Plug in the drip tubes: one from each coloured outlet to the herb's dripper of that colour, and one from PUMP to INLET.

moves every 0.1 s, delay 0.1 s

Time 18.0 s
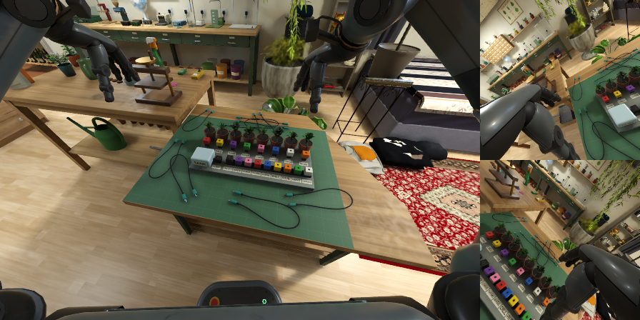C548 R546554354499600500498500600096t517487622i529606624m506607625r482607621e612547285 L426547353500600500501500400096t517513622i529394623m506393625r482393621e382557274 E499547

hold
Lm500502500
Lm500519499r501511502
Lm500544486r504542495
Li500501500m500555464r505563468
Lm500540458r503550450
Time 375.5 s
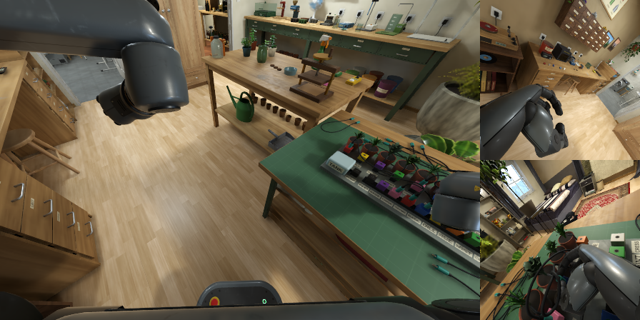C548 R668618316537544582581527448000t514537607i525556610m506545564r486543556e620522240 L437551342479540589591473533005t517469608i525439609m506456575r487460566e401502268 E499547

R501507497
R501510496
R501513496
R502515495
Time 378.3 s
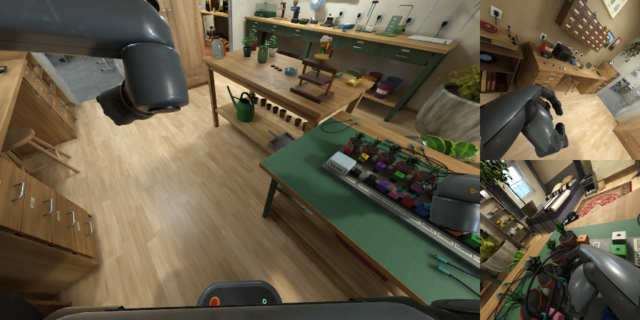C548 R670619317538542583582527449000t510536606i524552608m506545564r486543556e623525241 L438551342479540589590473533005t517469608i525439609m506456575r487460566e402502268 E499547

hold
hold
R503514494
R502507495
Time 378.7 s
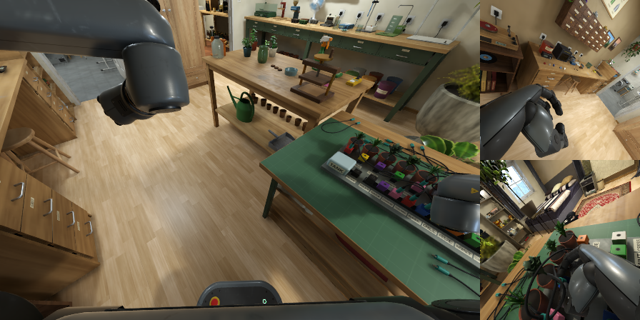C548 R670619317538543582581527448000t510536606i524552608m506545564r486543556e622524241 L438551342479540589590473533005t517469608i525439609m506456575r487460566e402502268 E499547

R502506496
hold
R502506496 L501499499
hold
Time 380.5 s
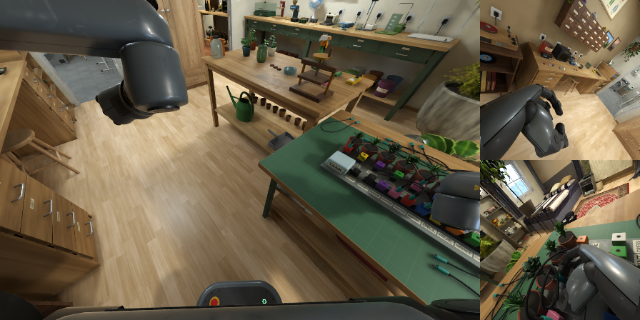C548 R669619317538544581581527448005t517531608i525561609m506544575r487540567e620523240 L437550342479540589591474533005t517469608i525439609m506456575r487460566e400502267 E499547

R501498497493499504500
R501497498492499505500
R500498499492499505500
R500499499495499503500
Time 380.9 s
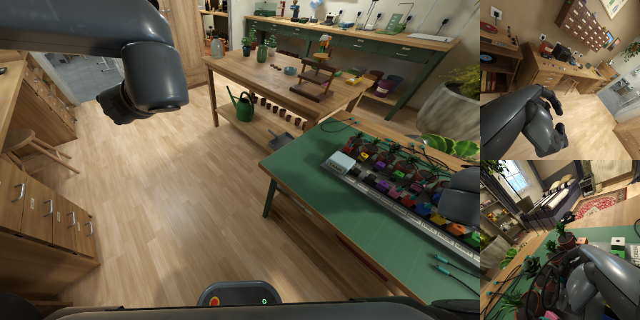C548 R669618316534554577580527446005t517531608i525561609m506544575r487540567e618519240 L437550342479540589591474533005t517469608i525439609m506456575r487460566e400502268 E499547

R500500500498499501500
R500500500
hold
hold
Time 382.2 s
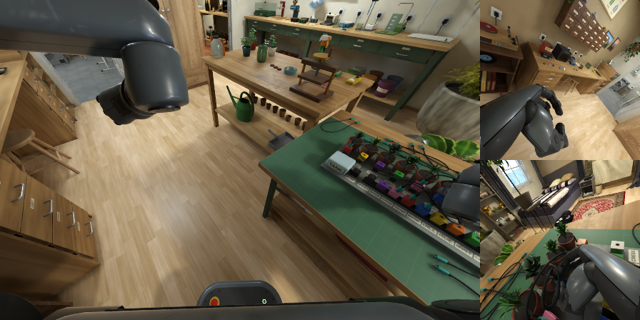C548 R669618315532557576580527446000t517534608i525556609m506544572r487540564e617519240 L437550342479540589591474533005t517469608i525439609m506456575r487460566e400502268 E499547

Rt501508496i499491495m500500497r500500497
Rm500500497r500500497
Rm500500497r500500497
Rm500500497
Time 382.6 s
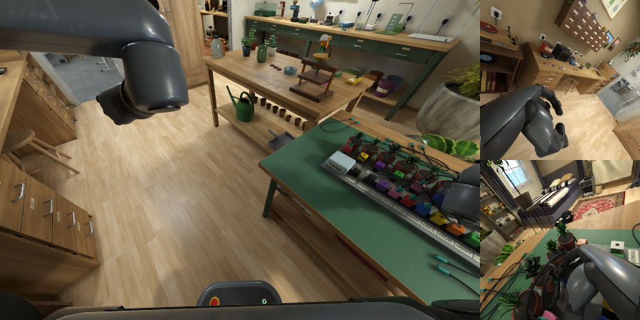C548 R669618315532557576580527446000t517534608i525556609m506544568r487540560e617519240 L437550342479540589591474533005t517469608i525439609m506456575r487460566e400502268 E499547

R500501500501500498500m500500497r500501498
R500501499504499495500
R499501499507499492500t502510496i499491495m500501498r500501499
R499501500507499491500t502511495i499489494m500501498r500501499
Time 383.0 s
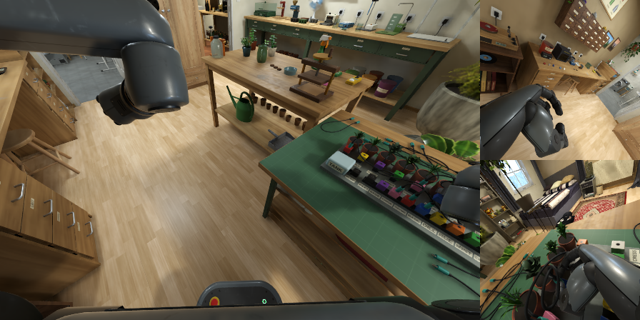C548 R669618315534552578582525448000t517534608i525556609m506544565r487541558e619520240 L437550342479540589591474533005t517469608i525439609m506456575r487460566e401502268 E499547

R500501501506499493500t502513494i499488493r500501499
Rt503515493i499486491r500501499
Rt503517492i499485490r500501499
Rt503516492
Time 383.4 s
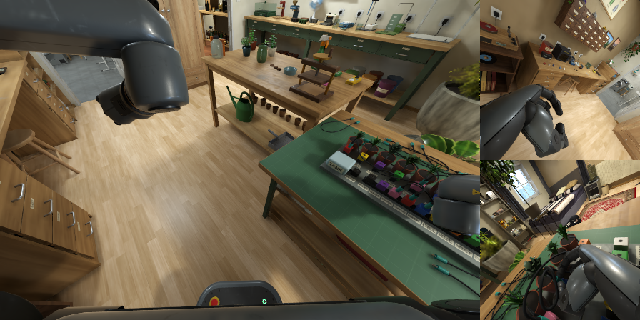C548 R669618316537544582584521450000t516534608i525556610m506545563r487542557e620523241 L437550342479540589591474533005t517469608i525439609m506456575r487460566e400502268 E499547

Rt502511495i499489494m500500499
Rt502510495i499490494m500500501
Rt502505497i500497496m500499505r500499504
Rt501499499i500503499m500498508r500497507
Rt501497499i501506499m500500506r500499506
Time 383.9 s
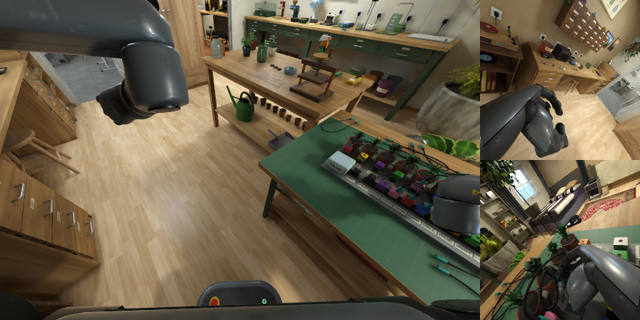C548 R669618316537544582584521450000t517534607i525557609m506543568r487541560e620523240 L437550342479540589591474533005t517469608i525439609m506456575r487460566e400502268 E499547

Rt501496500m500501506r500500506
Rm500501505r500500505
hold
hold
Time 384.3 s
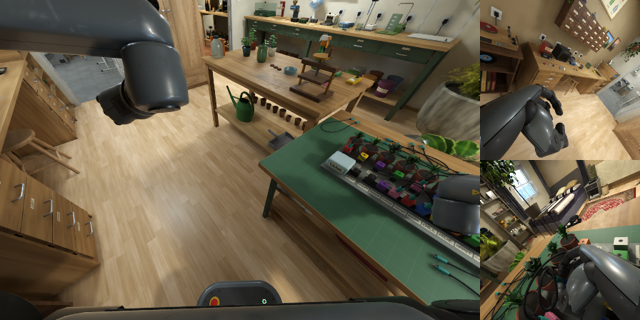C548 R669618316537544582584521450006t518531607i525562609m506544575r487540567e620523240 L437550342479540589591474533005t517469608i525439609m506456575r487460566e400502268 E499547

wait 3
R500500502
R501500503
hold
hold
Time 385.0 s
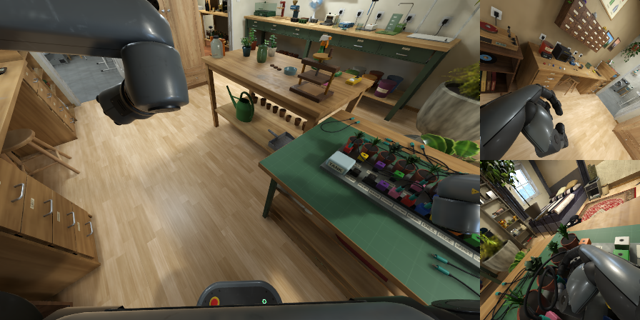C548 R669618316537544582584521450006t518531607i525562609m506544575r487540567e620523241 L437550342479540589591474533005t517469608i525439609m506456575r487460566e400502268 E499547

hold
R500499501t500507500i500495500
hold
R501500501i500495500
Rt500501499i500497499
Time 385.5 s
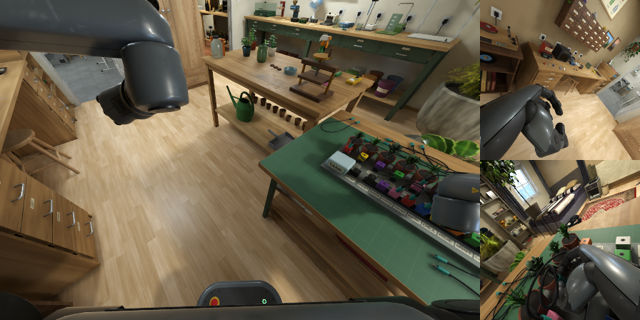C548 R669618317537544582584521450000t517535608i525559609m506544575r487540567e620523241 L437550342479540589591473533005t517469608i525439609m506456575r487460566e401502268 E499547

Rt501508496i499491495m500499497r500500497
Rt502515492i499486491
Rt503517491i499485490m500500497r500500497
Ri499486491m500500497r500500497
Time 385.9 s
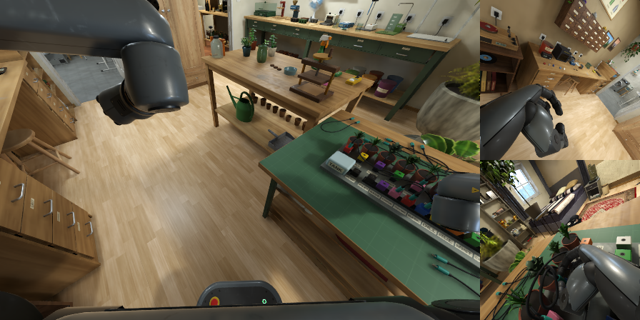C548 R669618317537544582584521450000t517535607i525557608m506544572r487540564e620523241 L437550342479540589591473533005t517469608i525439609m506456575r487460566e401502268 E499547

Rt503516492m500500497r500500497
Rt503513494i499488493m500500497r500500497
R500500499t502512494i499490494m500500497r500500497
R499501499t502511495i499491495m500500497
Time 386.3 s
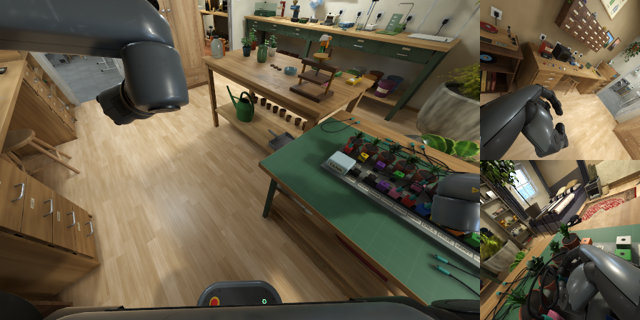C548 R669618317537544582584521450000t517535607i525557609m506544568r487540560e620523241 L437550342479540589591473533005t517469608i525439609m506456575r487460566e401502268 E499547

R499501498t502510495m500500497r500501497
R498501498t502509496i499492496m500500497
R498502498
Rm500501498r500501499
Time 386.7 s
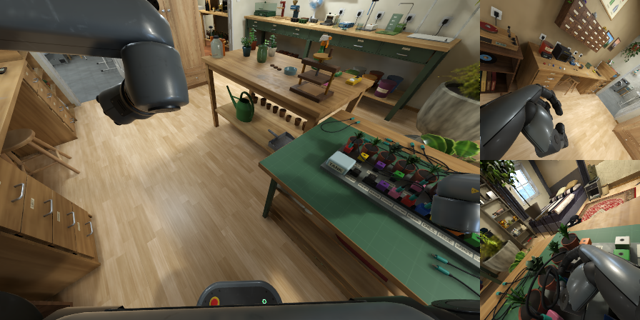C548 R669618316537544582584521450000t516535607i525557609m506544565r487541557e620523241 L437550342479540589591473533005t517469608i525439609m506456575r487460566e401502268 E499547

hold
Rr500501499
Rt502508497
Rt502509496
Rt504517491i499485490m500500501r500500501
Rt505526484i498477482
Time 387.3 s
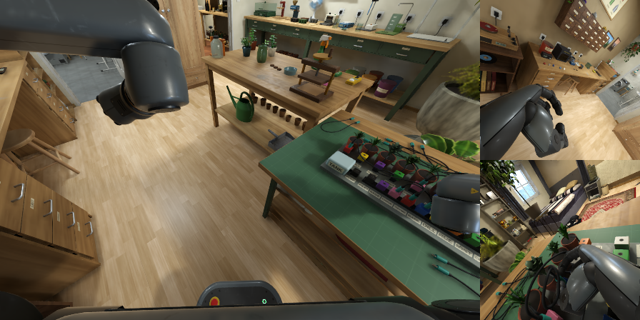C548 R669618316537544582584521450000t517535607i525557609m506545564r486543556e620523241 L437550342479540589591473533005t517469608i525439609m506456575r487460566e401502268 E499547

Rt506528481i498475479
hold
R501505497i498475479m500500499r500500499
R501509496t509527482
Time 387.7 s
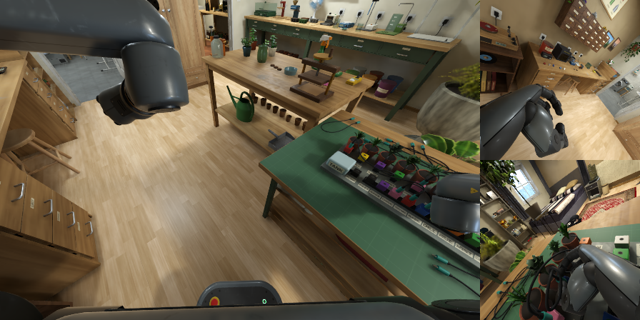C548 R669618317537544582584522451000t513537606i525555609m506545564r486543557e620523241 L437551342479540589591473533005t517469608i525439609m506456575r487460566e401502268 E499547

R502512495
R502515494 L503500500
R502518493 L504500501
R502521493
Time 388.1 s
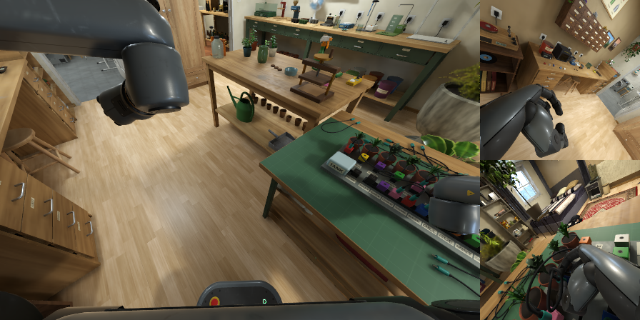C548 R669619317537542582585521451000t513537606i525555609m506545563r486543556e622525241 L438551342479540589590473533005t517469608i525439609m506456575r487460566e402502268 E499547

R502521492
hold
hold
R502513494
